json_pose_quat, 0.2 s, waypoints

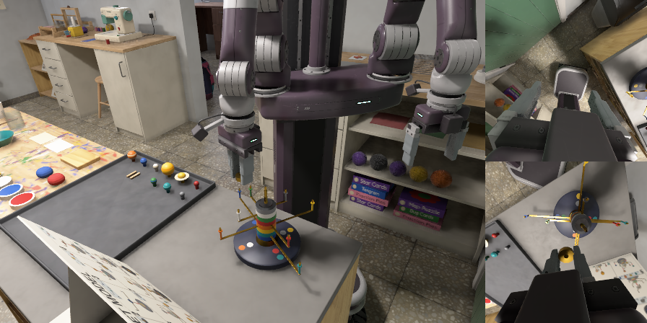R 363 -315 208, 0 -1 -100, 87 50 -1, 29. L 396 119 218, 0 0 -100, 0 -100 0, 94. Base. Camera 990 -377 621, -85 9 -51, 14 99 -6
{"right": {"position": [0.363, -0.315, 0.208], "rotation": [0.001, 0.500, 0.866, -0.005], "gripper": 0.029}, "left": {"position": [0.396, 0.119, 0.218], "rotation": [0.001, -1.000, 0.000, 0.001], "gripper": 0.094}, "base": [0.000, 0.000, 0.000]}

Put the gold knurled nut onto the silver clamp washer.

{"right": {"position": [0.369, -0.264, 0.208], "rotation": [0.001, 0.410, 0.912, 0.001], "gripper": 0.019}, "left": {"rotation": [0.000, -1.000, 0.000, 0.001]}}
